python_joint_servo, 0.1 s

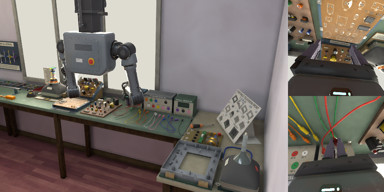R joints 3 12 -39 97 1 -72 31, 451 -65 69, 39 6 -92, -14 99 0, 12. L joints -5 -10 33 124 53 -100 -87, 337 440 184, 39 -1 -92, 2 100 0, 94. Torso joints 528. Base. Camera -1500 -1006 887, 87 36 -33, 38 -92 0
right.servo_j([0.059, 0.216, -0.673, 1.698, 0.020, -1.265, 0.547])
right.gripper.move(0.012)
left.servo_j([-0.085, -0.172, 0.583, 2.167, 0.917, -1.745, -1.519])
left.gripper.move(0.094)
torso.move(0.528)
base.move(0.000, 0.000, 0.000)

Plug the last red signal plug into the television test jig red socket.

right.servo_j([-0.013, 0.231, -0.519, 1.750, -0.041, -1.261, 0.520])
right.gripper.move(0.000)
